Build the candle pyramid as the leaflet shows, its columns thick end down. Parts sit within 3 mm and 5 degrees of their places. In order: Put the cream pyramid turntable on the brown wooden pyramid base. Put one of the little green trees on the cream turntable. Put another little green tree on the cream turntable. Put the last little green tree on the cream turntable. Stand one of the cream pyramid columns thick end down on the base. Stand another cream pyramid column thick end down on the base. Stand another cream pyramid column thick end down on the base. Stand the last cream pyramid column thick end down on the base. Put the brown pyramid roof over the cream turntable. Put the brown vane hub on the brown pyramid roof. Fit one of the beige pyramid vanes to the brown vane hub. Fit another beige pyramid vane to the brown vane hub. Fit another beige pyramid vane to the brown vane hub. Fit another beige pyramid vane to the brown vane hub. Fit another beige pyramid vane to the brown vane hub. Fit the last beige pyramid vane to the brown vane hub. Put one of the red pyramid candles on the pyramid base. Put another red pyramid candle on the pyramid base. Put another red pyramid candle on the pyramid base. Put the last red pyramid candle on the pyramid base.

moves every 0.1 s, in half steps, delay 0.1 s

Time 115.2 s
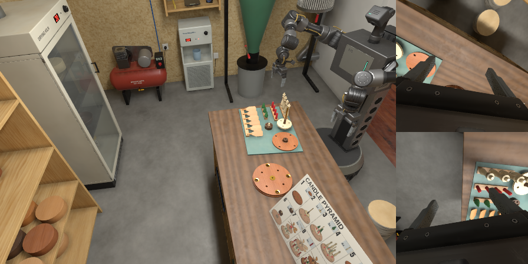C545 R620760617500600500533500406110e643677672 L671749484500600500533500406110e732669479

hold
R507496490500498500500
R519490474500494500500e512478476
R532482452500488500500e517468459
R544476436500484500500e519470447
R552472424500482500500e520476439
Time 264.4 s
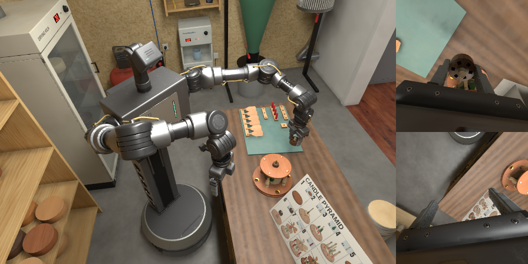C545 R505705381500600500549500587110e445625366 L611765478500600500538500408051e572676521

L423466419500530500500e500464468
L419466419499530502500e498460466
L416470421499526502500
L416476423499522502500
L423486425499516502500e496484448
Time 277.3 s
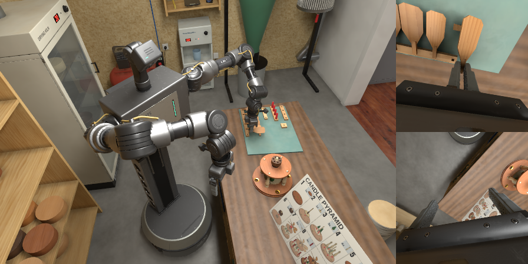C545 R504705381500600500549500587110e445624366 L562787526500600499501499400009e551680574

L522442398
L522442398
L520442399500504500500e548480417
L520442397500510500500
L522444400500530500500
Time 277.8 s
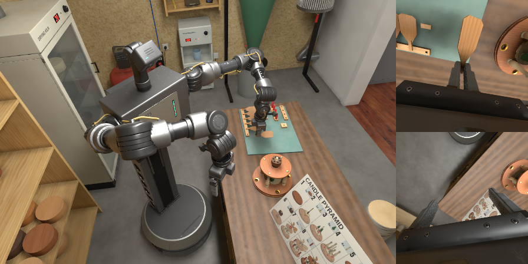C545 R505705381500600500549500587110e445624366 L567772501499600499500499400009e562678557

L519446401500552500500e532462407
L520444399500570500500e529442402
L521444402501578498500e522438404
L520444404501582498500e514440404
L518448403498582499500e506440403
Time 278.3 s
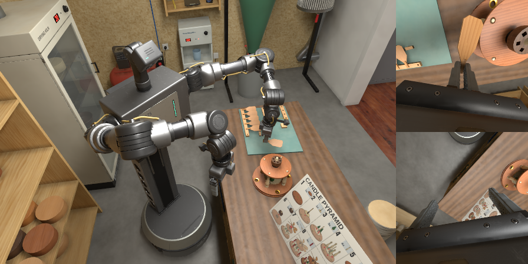C545 R505705381500600500549500587110e445624366 L573758477499600500457500410009e570667533

L519450401498582499500e501446406
L521456402500582500500e496460400
L522470400500580500500e493472399
L522488400498576499500
L516520419498558499500
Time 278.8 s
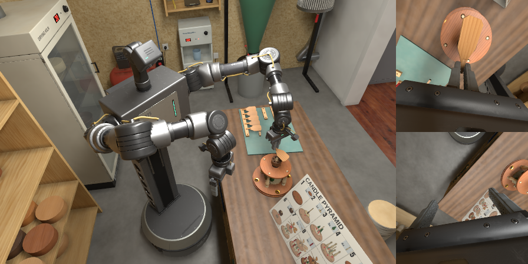C545 R504705381500600500549500587110e445624366 L578747452499600500408499460009e570656508

L511546447498540499500
L506552475501520498500
L504542493499508497500
L500522500
hold
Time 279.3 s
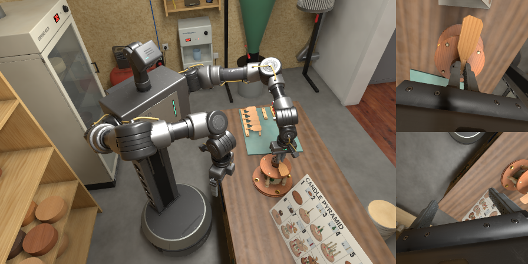C545 R505706381500600500549500587110e445624366 L580755440500600500400500491009e569660494

L498500499500500500500
hold
hold
hold
L499502502501502503500
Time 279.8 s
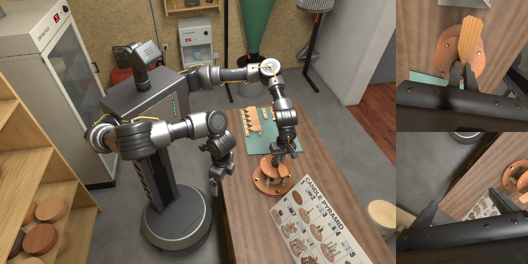C545 R504705381500600500549500587110e445624366 L580756440500600500400500491009e569661494

L497504501
L498508499
L498510499
L500512500
L500512500
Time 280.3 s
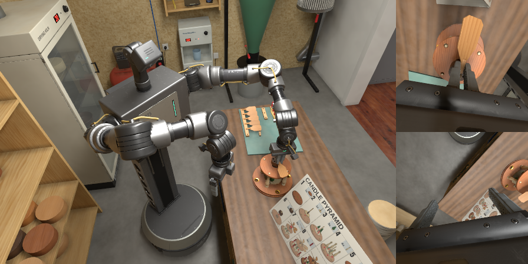C545 R504705381500600500549500587110e445624366 L580757440499600500400499492009e569662493

L500512500
L500512500
L500510500
hold
hold
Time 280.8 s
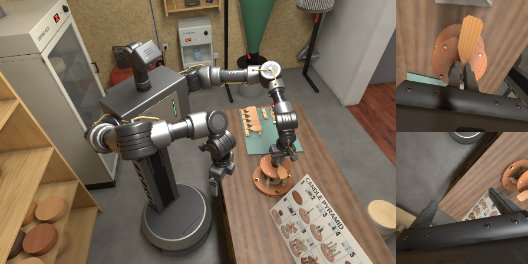C545 R505705381500600500549500587110e445624366 L580761440499600500400499492009e569664493

hold
L499500502500500500510
L499500502500500500506
L500500500
hold
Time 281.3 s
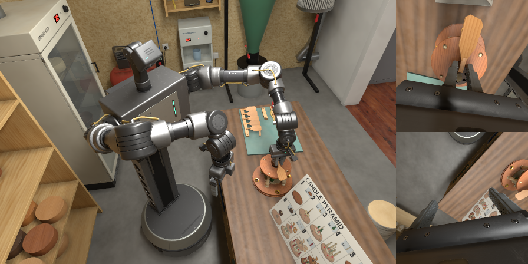C545 R505705381500600500549500587110e445624366 L580761440499600500400499492015e569664493

L500490500
L499476502
L497462516500498500506
L491456541500494500500
L485466573500484500500
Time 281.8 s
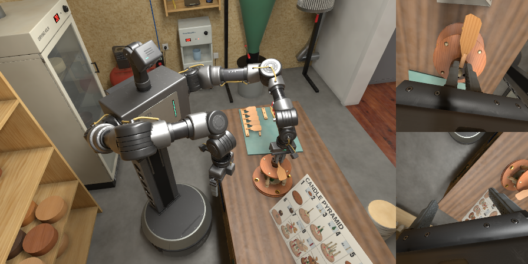C545 R505706381500600500549500587110e445624366 L580756442499600500400499491015e569661495

L480490601500470500500
L478514615499460502500
L479530617499452502500
L480536613500448500500
L479538613502448501500
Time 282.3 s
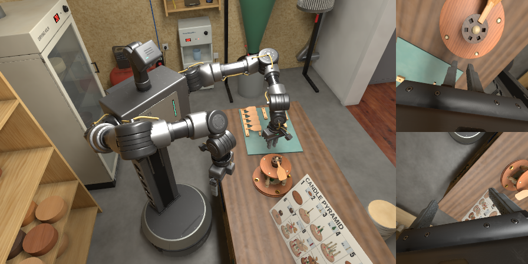C545 R505705381500600500549500587110e445625366 L575757467499600499408499461021e571662520

L477538610502448501500
L478538615502448501500
L479538613500448500500
L479538613500448500500
L479538613500448500500
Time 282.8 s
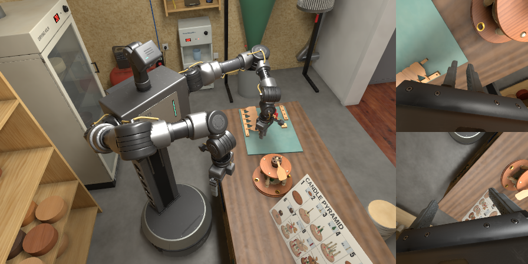C545 R505705381500600500549500587110e445625366 L570766495499600499434499424021e566670547

L478538615502446501500
L477538612502448501500
L477538612502448501500
L479540613501450498500
L480542613501452498500
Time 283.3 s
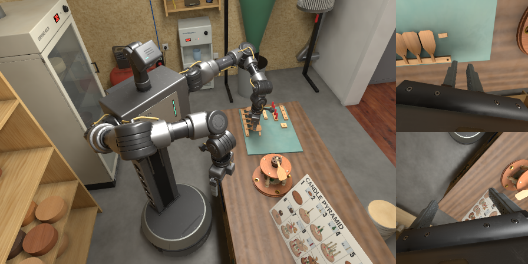C545 R505705381500600500549500587110e445625366 L565776524499600500475500403021e552678573

L482546603500462500500
L483552591500472500500
L487550565500486500500e479494519
L493542536501494498500
L498530512
